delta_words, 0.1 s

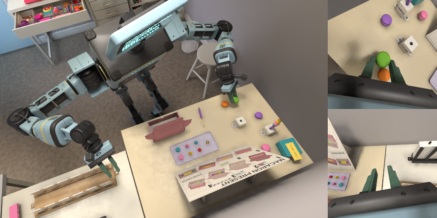R -257 792 146, 44 68 -59, -81 2 -58, 28. L 352 947 577, 39 83 -39, -54 -14 -83, 36. Base. Camera 1752, -5 87 48, 100 6 0

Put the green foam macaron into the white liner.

L left 45 up 12 near 15 tipaway 1 ccw 4 tipleft 8 close 1 B500500500
